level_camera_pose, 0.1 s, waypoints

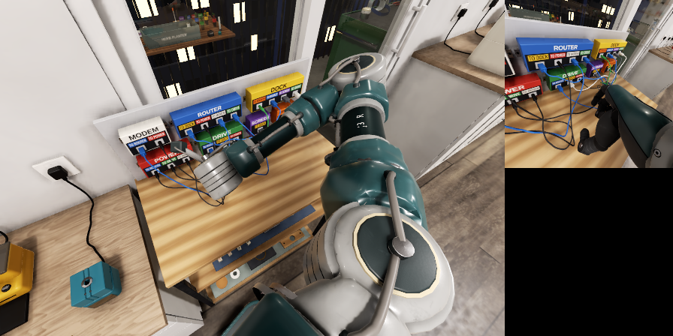R -92 483 372, -31 93 22, 43 -7 90, 33, tips 15 14 109, 15 80 110, 6 43 74, -10 40 66, -21 39 59. Base. Head -46 52. Camera 671, 0 79 62, 100 0 0
R477621343469593522543493590033t500500500i500500500m500500500r500500500l500500500 B500500500 E500500

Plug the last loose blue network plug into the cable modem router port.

R506626348464593508511496599034l501500499 E501500
